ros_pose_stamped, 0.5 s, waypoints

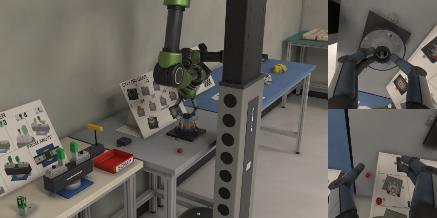R 290 -219 133, 0 0 -100, -26 97 0, 81, tips 0 -50 145, 12 49 147, -12 48 147. L 164 10 108, -1 1 -100, 94 34 -1, 31, tips 0 25 145, 12 -24 147, -12 -22 146. Base. Camera -832 1705 856, 52 -78 -35, -83 -56 0
right_pose: {position: {x: 0.2900, y: -0.2191, z: 0.1332}, orientation: {x: -0.132, y: 0.991, z: 0.001, w: 0.002}}
right_gripper: {position: 0.0814}
right_thumb: {thumb_x: 0.0000, thumb_y: -0.0500, thumb_z: 0.1454}
right_index: {index_x: 0.0115, index_y: 0.0487, index_z: 0.1466}
right_middle: {middle_x: -0.0115, middle_y: 0.0483, middle_z: 0.1466}
left_pose: {position: {x: 0.1636, y: 0.0099, z: 0.1080}, orientation: {x: -0.576, y: -0.817, z: -0.002, w: 0.010}}
left_gripper: {position: 0.0314}
left_thumb: {thumb_x: 0.0000, thumb_y: 0.0253, thumb_z: 0.1448}
left_index: {index_x: 0.0115, index_y: -0.0241, index_z: 0.1467}
left_middle: {middle_x: -0.0115, middle_y: -0.0223, middle_z: 0.1463}
base: {forward: 0.0000, left: 0.0000, turn_left: 0.000}

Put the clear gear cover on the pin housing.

right_pose: {position: {x: 0.2899, y: -0.2193, z: 0.1332}, orientation: {x: -0.132, y: 0.991, z: 0.002, w: 0.002}}
right_gripper: {position: 0.0809}
right_thumb: {thumb_x: 0.0000, thumb_y: -0.0502, thumb_z: 0.1454}
right_index: {index_x: 0.0115, index_y: 0.0479, index_z: 0.1467}
right_middle: {middle_x: -0.0115, middle_y: 0.0486, middle_z: 0.1466}
left_pose: {position: {x: 0.1632, y: 0.0100, z: 0.1010}, orientation: {x: -0.580, y: -0.815, z: -0.004, w: 0.014}}
left_gripper: {position: 0.0169}
left_thumb: {thumb_x: 0.0000, thumb_y: 0.0156, thumb_z: 0.1421}
left_index: {index_x: 0.0115, index_y: -0.0151, index_z: 0.1446}
left_middle: {middle_x: -0.0115, middle_y: -0.0153, middle_z: 0.1442}
base: {forward: -0.0002, left: -0.0001, turn_left: 0.000}
